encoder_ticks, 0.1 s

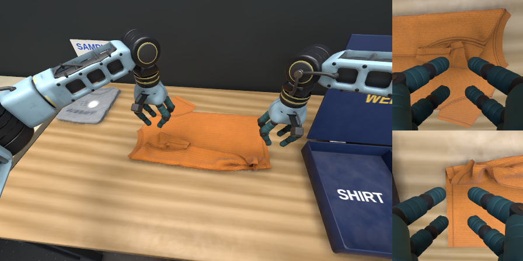R joints 115 38 -121 96 -71 74 140, 496 -179 944, -1 0 -100, -1 100 0, 22, tips 19 -20 130, 19 19 130, -19 19 130, -19 -19 130. L joints 81 36 -74 87 82 -99 -49, 527 168 951, 0 0 -100, 14 99 0, 19, tips 19 18 130, 19 -17 129, -19 -16 129, -19 17 129. Torso joints 669. Base. Head 6 49. Camera 132 8 1367, 65 7 -75, 10 -100 0
3360,2483,667,3143,1238,2890,3636,22,19,-20,130,19,19,130,-19,19,130,-19,-19,130,2967,2459,1201,3035,2979,916,1489,19,19,18,130,19,-17,129,-19,-16,129,-19,17,129,669,0,0,2048,2113,2602

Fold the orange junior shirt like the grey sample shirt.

3352,2480,663,3157,1239,2887,3649,0,19,-12,128,19,7,125,-19,7,125,-19,-7,125,2957,2457,1192,3036,2972,930,1368,9,19,16,130,19,-14,129,-19,-14,128,-19,15,128,669,0,0,2048,2114,2602
